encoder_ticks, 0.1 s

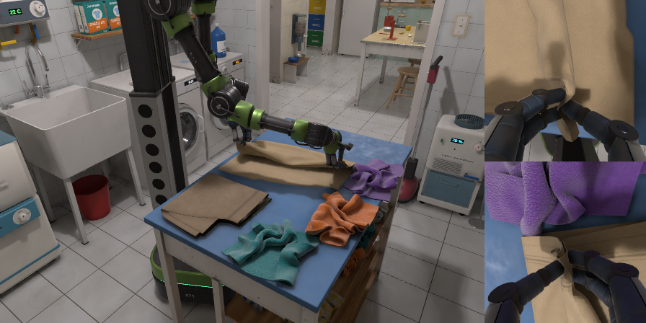R joints 9 22 59 65 -61 84, 686 -182 920, 33 26 -91, -43 -81 -39, 1, tips 0 -9 142, 12 9 144, -12 10 144. L joints -53 -13 111 27 -68 108, 296 -98 943, 30 -8 -95, -42 -91 -6, 0, tips 0 4 140, 12 -8 145, -12 -8 144. Torso joints 780. Base. Camera 527 -1416 1638, -16 85 -51, 99 16 -3
2147,2296,2719,2788,1352,3003,1,0,-9,142,12,9,144,-12,10,144,1441,1899,3314,2351,1276,3280,0,0,4,140,12,-8,145,-12,-8,144,780,0,0,2048

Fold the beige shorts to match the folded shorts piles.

2170,2303,2676,2822,1335,2949,0,0,14,128,12,-8,136,-12,-9,135,1387,1942,3240,2313,1293,3334,0,0,-15,128,12,13,134,-12,11,134,780,0,0,2048
